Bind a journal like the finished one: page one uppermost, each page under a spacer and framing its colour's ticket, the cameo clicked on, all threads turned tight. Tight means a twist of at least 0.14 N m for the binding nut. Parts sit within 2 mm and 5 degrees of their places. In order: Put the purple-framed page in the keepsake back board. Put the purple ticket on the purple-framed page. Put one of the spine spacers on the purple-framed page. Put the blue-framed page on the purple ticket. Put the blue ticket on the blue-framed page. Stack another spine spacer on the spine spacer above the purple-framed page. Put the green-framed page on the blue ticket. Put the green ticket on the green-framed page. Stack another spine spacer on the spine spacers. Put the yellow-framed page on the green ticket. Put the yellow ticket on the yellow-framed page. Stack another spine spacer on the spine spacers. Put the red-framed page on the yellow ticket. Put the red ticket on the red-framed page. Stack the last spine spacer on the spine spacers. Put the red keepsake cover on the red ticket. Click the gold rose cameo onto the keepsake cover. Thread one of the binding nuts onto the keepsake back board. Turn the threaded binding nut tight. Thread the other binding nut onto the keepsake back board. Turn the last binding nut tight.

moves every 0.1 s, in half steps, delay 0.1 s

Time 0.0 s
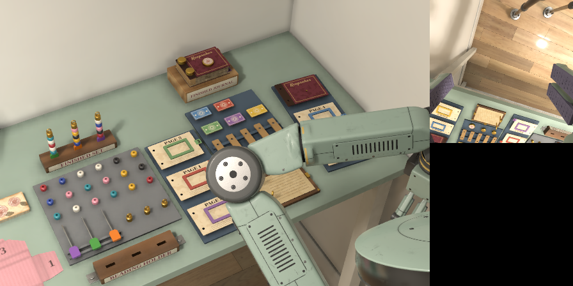C548 R596769454500600500435500424120e509732448

hold
B502498500
B507491500
B514482500
B520474500
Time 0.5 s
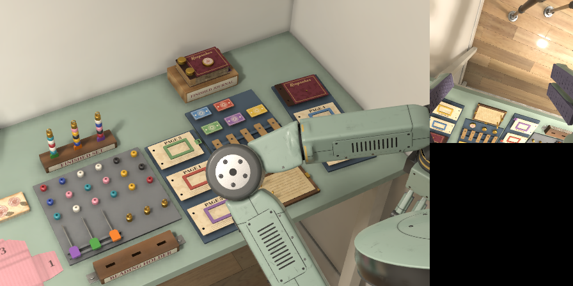C548 R596768458500600500435500424120e510732452

B525467500
B528463500
B530461501
B530462501
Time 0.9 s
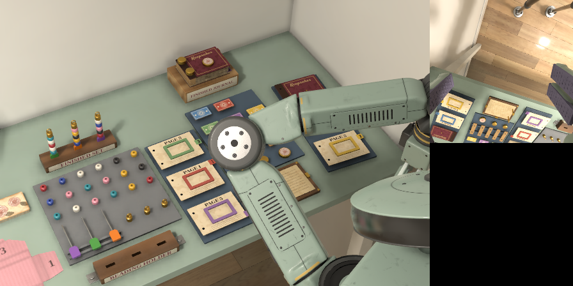C548 R597768474500600500435500424120e510732465

B527465500
B524470500
B518477500
B512485500
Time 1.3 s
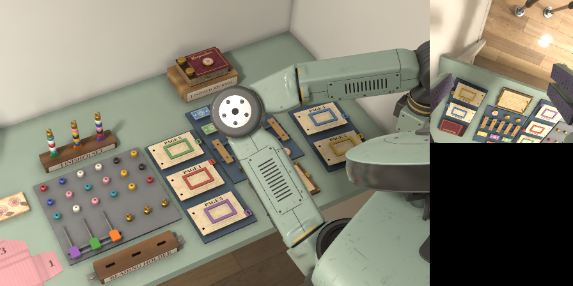C548 R598769494500600500436500424120e511732487

B505494500
hold
hold
hold
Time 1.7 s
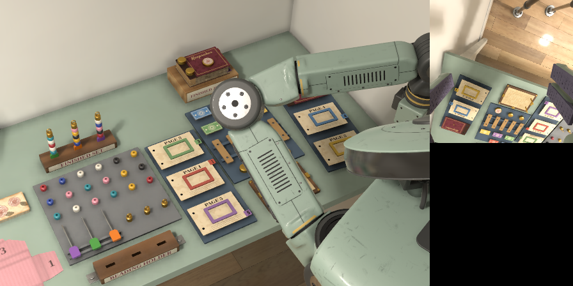C548 R598769496500600500436500424120e511732489

hold
hold
hold
R488510506500492500500
R474522514500482500500
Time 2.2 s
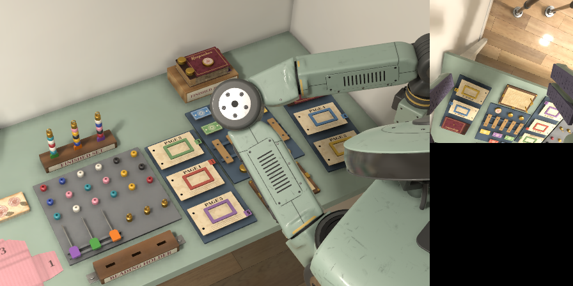C548 R597769496500600500437500422120e510732488

R456536522500470500500
R442546530500460500500
R430554534500454500500
R426560538500450500500
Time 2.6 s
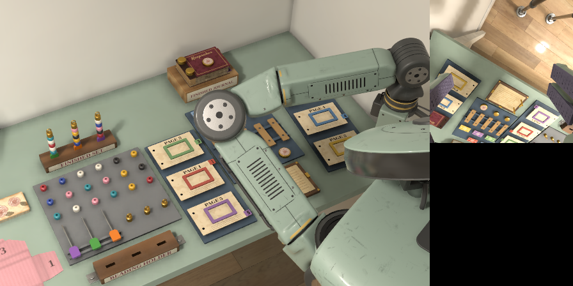C548 R586778502500600500460500408120e500737482

R426560538500450500500
R424560538500448500500
R424560538500448502500
R426560538502450502500
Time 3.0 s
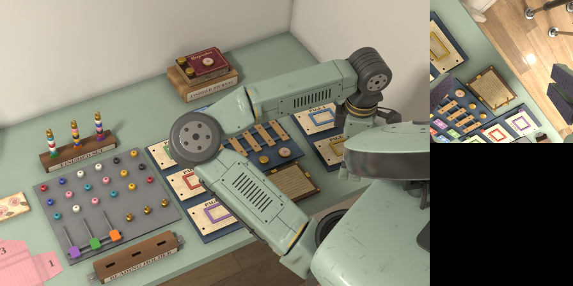C548 R570791510500600499495499400120e489742472

R424560538502448502500
R424558538502450500500
R428556536500452500500
R436552532500458500500
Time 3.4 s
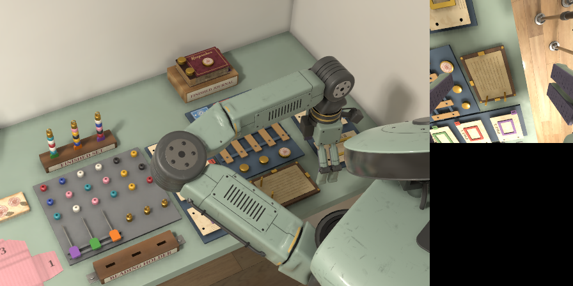C548 R557802517500600500527500404120e484745465

R452538524502468500500
R468524516502478502500
R486510508
hold
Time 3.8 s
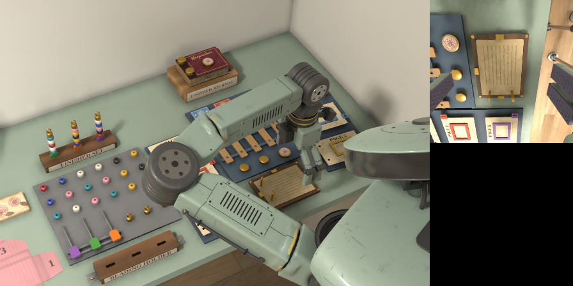C548 R548809521500600500547500412120e480748461

R500500500500500500500
hold
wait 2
R488500494500500500471
R470502484
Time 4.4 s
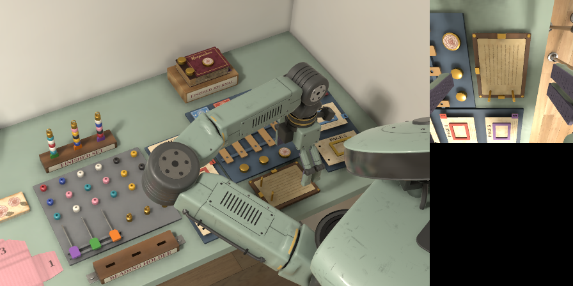C548 R547809521500600500547500412120e480748461

R448504472
R432506462
R420506456
R414506452
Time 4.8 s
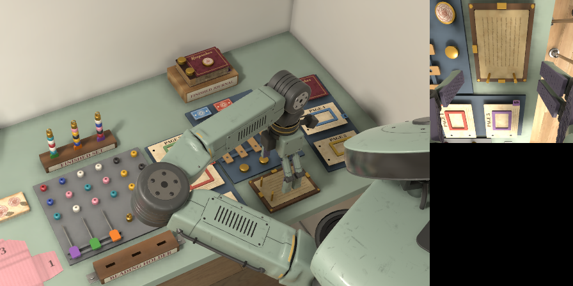C548 R536810515500600500547500412095e476750450

R412506452
R412508450
R410508451
R414510452
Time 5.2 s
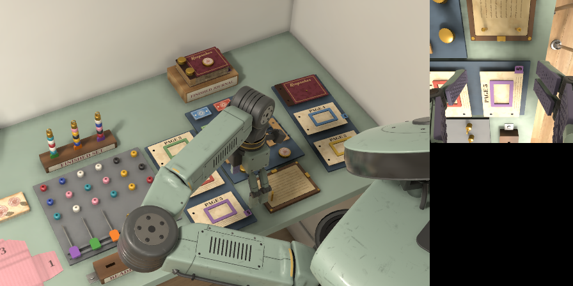C548 R517812505500600500547500412091e472755429

R422518456
R434526464
R454528476
R474524486
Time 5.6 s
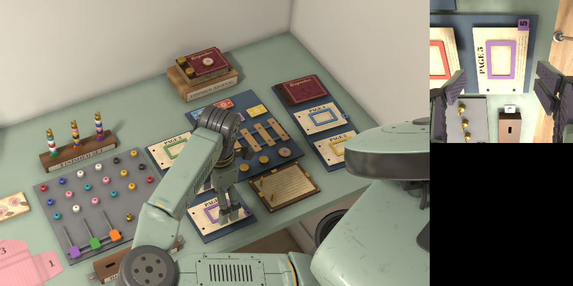C548 R502816496500600500547500412091e472760412

R488516494
hold
R500500500
hold
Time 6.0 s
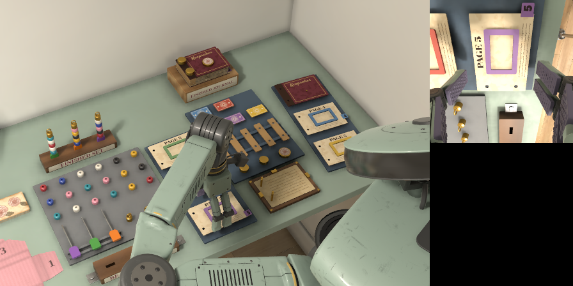C548 R499819495500600500547500412091e472762409

hold
hold
R500514500
R498528500500498500500
R498530500
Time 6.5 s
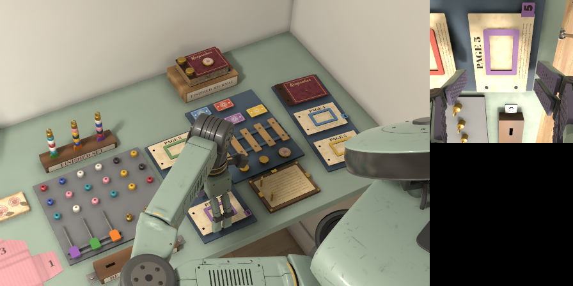C548 R499821495500600500548500412091e472763409

R498520500
R500510500
hold
hold
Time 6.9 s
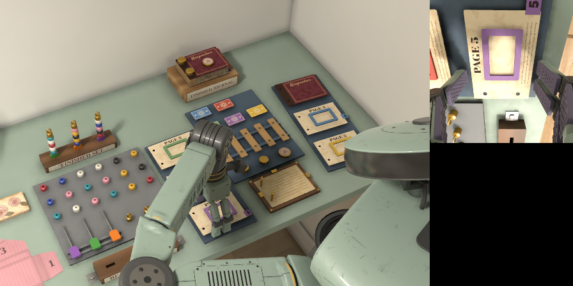C548 R499824495500600500548500412091e471764409

R500500500500500500485
hold
hold
hold
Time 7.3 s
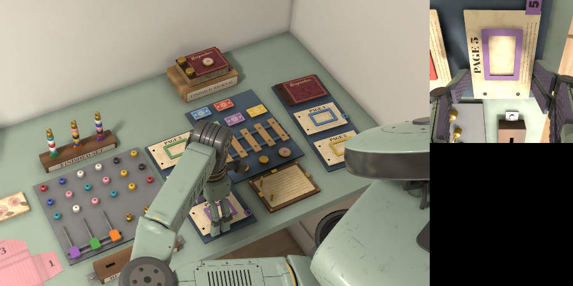C548 R499824495500600500548500412081e471764409

hold
hold
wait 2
R500482500
R504460502
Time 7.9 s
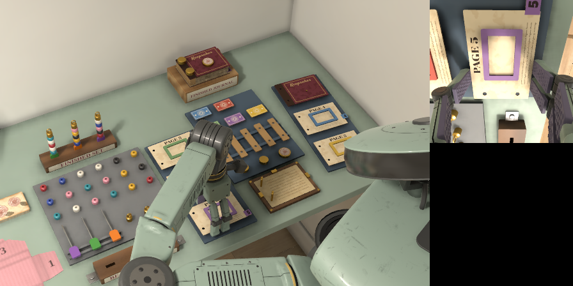C548 R499823495500600500548500412081e472764409

R520444510
R542444522
R570462538
R592484553
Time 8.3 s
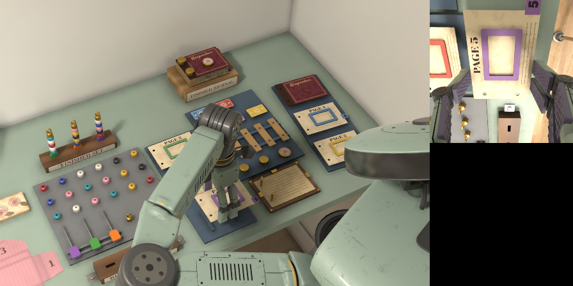C548 R505813498500600500548500412081e472759413

R600500557
R600502555e505488608
R598504553
R590506549
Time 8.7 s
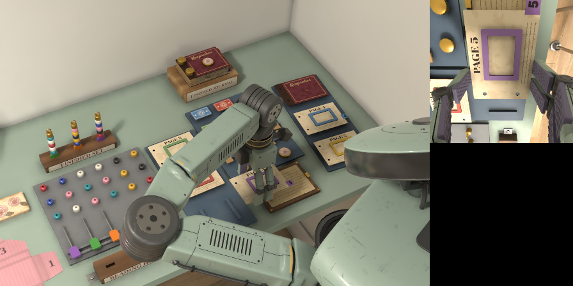C548 R528813511500600499548500412081e473753440

R568508538
R542510524
R522508512
hold
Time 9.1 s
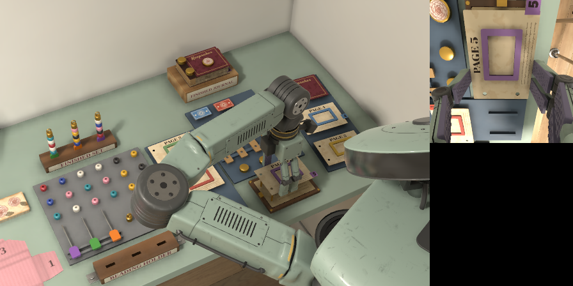C548 R538814516500600500548500412081e476752451

hold
hold
hold
R500502500
R500506500
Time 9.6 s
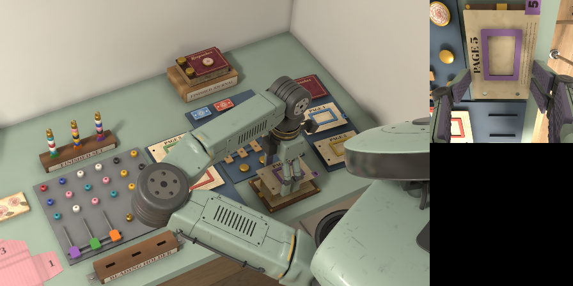C548 R539814516500600500548500412081e476752451

R500512500
R500518500
R500522500
R500524500
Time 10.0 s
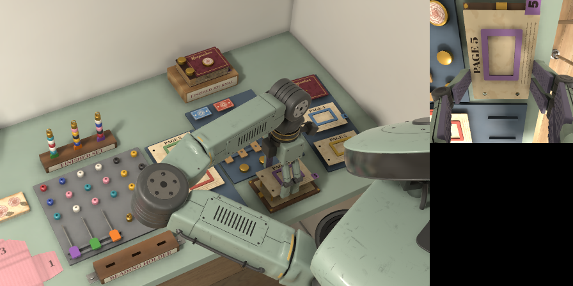C548 R539817516500600500548500412081e476753452

R500526500
R500526500
R500522500
R500516500
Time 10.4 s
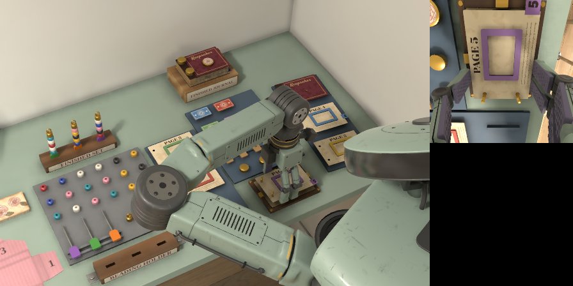C548 R539822516500600500548500412081e475756452

R500508500
hold
hold
R498500500500500500510
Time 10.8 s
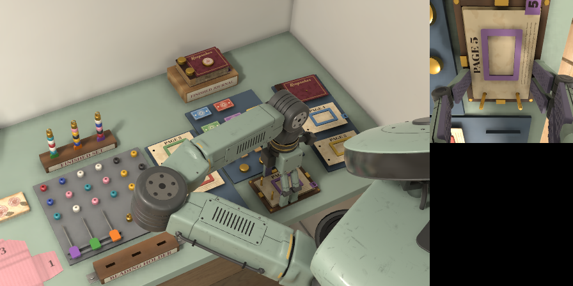C548 R539824516500600500548500412081e475757453

R498500500500500500508
R500500500
hold
hold
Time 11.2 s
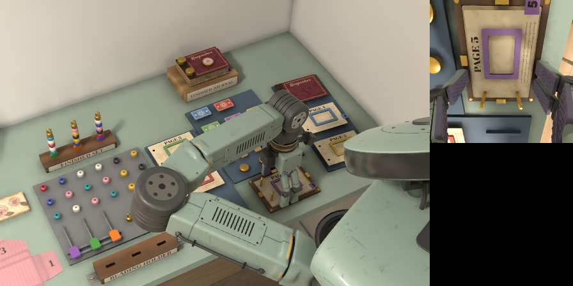C548 R539824516500600500548500412089e475757452

hold
R500482500
R498462502
R494442514
R488434528500500500460
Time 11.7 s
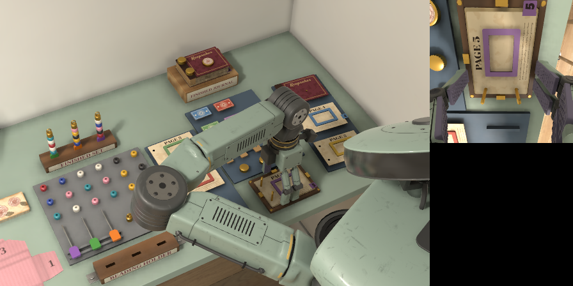C548 R539821516500600500548500412089e475755452

R476452556500502500460
R464478582500500500460
R457496598500500500460
R455500600500500502461
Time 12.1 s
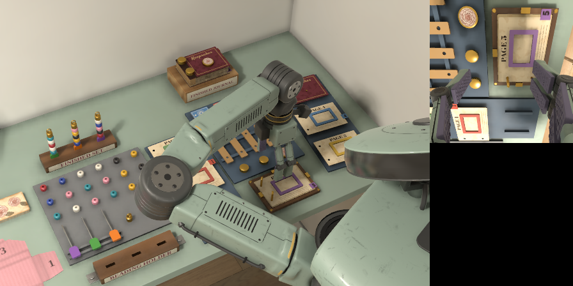C548 R533811530501600500548500412075e479752459

R455500600
R455500604
R455502602
R455504600502502500500
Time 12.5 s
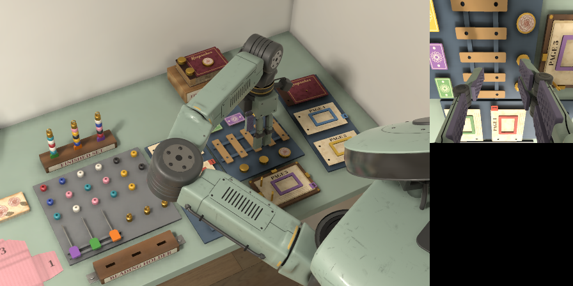C548 R524811551500600499548499412040e484754472

R457516596
R464526584
R474532560
R484530534
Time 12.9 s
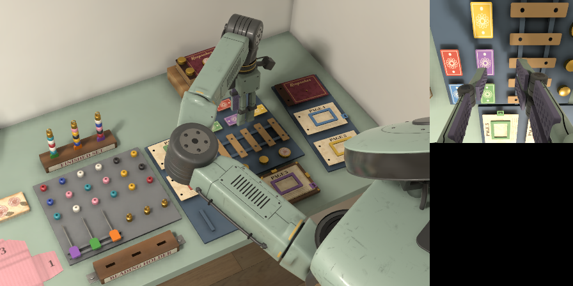C548 R517813567501600499547499412040e490757481

R492520516
hold
hold
hold
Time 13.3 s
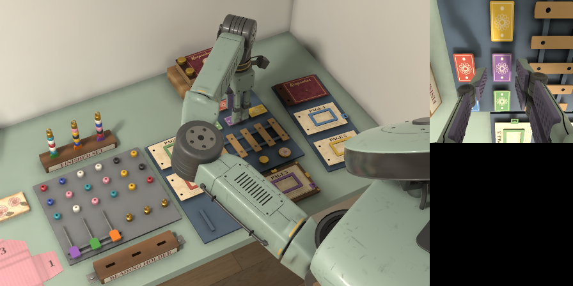C548 R515817572500600500547500412040e492760485

R500514498
R500526498500498500500
R500530498
R500520500
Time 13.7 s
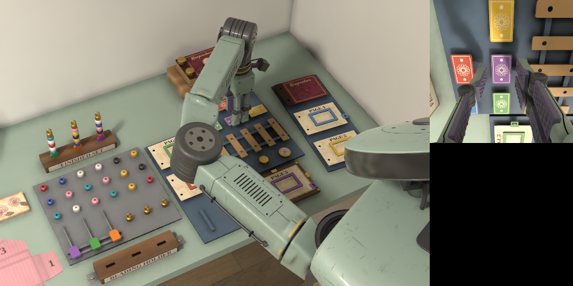C548 R515820572500600500547500412040e492761484

R502512500
hold
R500500500
R500500500500500500486
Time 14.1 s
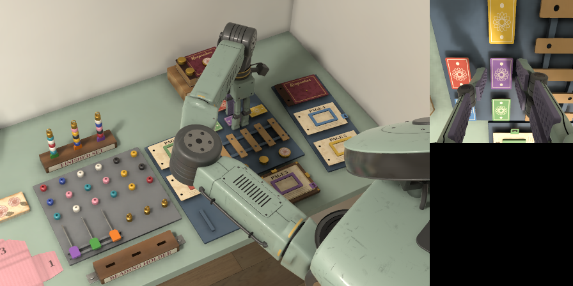C548 R515823572500600500548500412040e491762484

hold
R500500500
hold
hold
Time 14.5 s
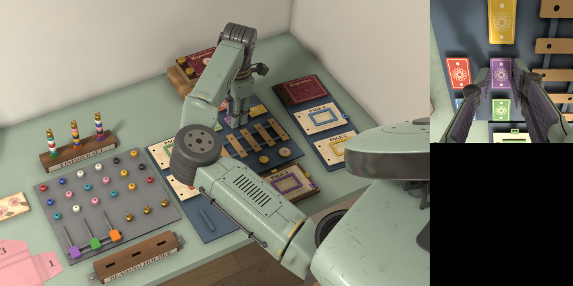C548 R515823572500600500548500412030e491762484

hold
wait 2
R500484500
R502466496
R512452480
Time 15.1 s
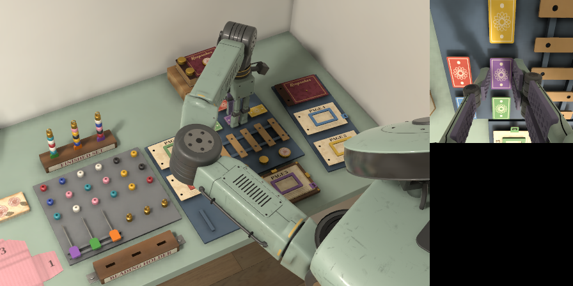C548 R515820571500600500548500412030e491761484

R522450462
R536466438
R546486418
R553500410
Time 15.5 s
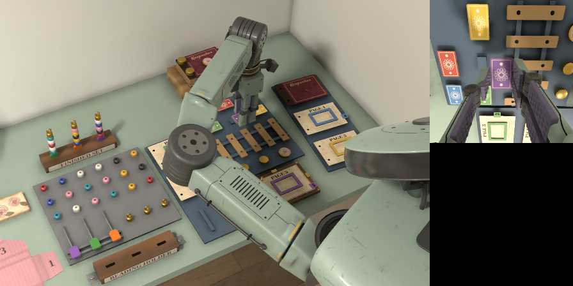C548 R520813562500600501548501412030e488756479

R553500408
R555500410
R555500408
R555502408e482496462
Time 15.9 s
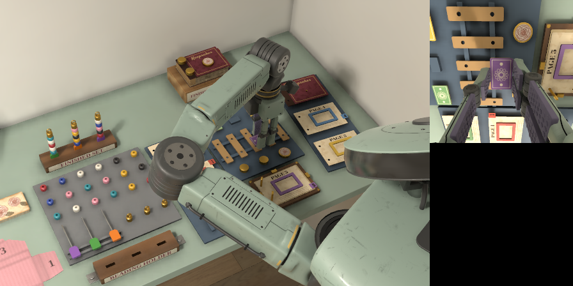C548 R533813541500600501548501412030e481753466

R550504412e484500466
R548516416
R540526430
R530530450
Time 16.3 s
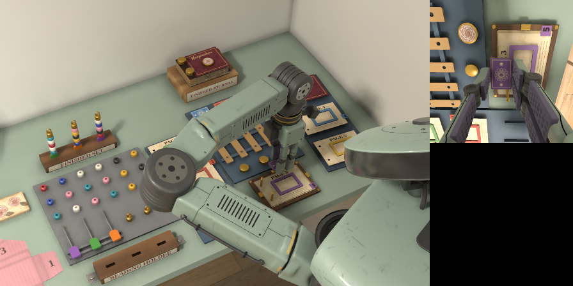C548 R542815524500600501548501412030e478753459

R518526472
R510516486
hold
hold
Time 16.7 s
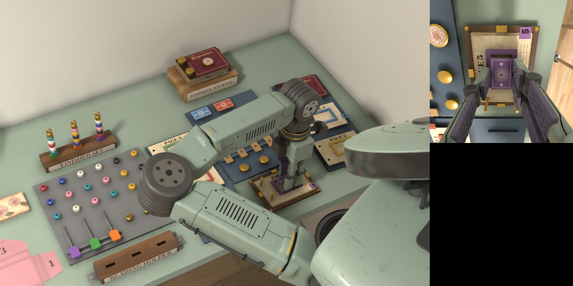C548 R545819519500600500548500412030e478754459

hold
R500508502
R500514502
R500516500
R498512500
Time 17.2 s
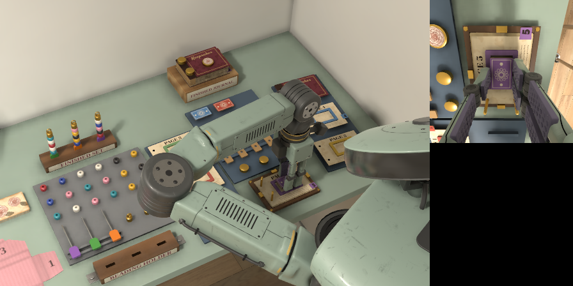C548 R545820520500600500548500412030e478755459

R500508500
R500502500
hold
hold
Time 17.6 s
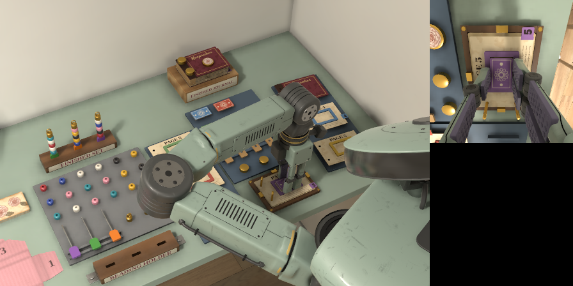C548 R545822520500600500548500412030e478755459

R500500500500500500510
R500500500500500500507
hold
hold
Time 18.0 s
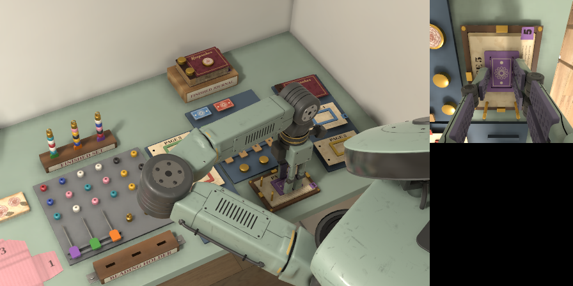C548 R545822520500600500548500412037e478755459

hold
hold
R500482500500500500540
R498464504500500500540
R488448518500500500540
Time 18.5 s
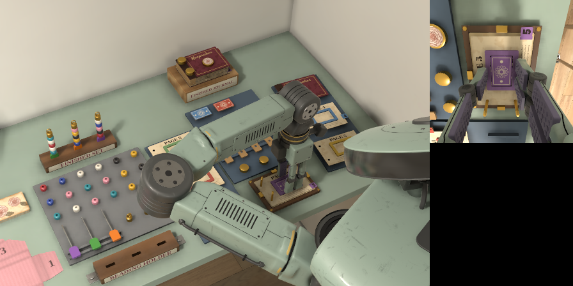C548 R545820520500600500548500412041e478755459

R476446538500500500540
R462464564500500500535
R450486584
R443500596
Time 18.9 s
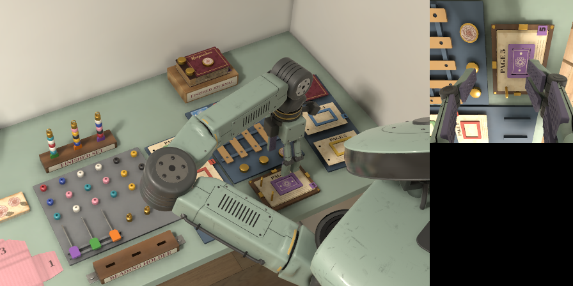C548 R539811529500600500548500412074e479751460

R443504594
R448518584
R454532576
R470538552
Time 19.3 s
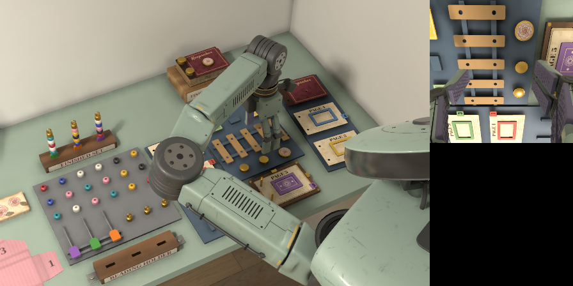C548 R527814550501600499548499412087e483755470

R482532530
R494520512
hold
hold
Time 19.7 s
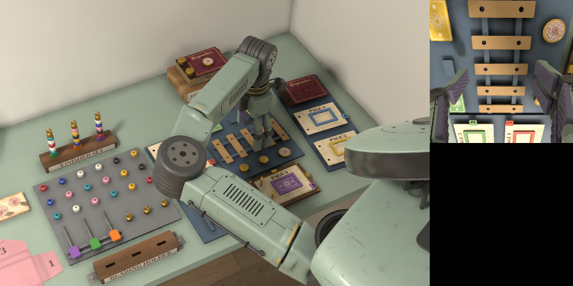C548 R524818554500600500548500412087e484758473

hold
R498514500
R500526500
R500528500
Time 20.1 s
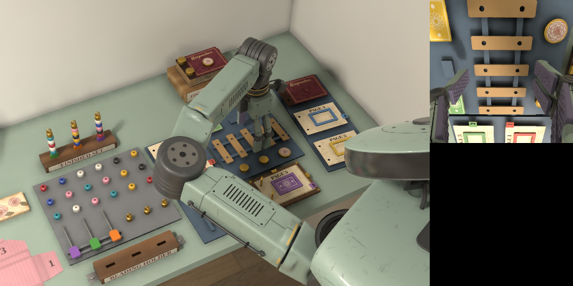C548 R524821554500600500548500412087e484759473

R500520500
R500512500
hold
hold
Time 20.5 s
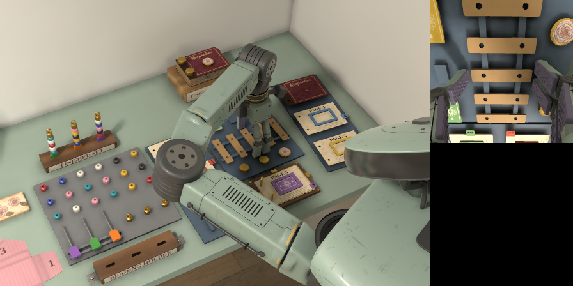C548 R524824554500600500548500412087e483760473

R500498500500500500490
hold
R500500500
hold
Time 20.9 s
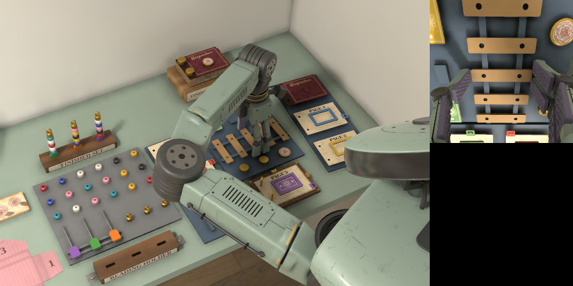C548 R524824554500600500548500412081e483760473

hold
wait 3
R500484500
R500464496
R504446480
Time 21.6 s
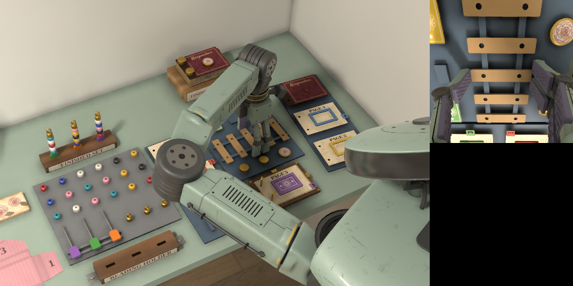C548 R524823554500600500548500412081e483760473

R508446458
R514462430
R519484408
R521498394
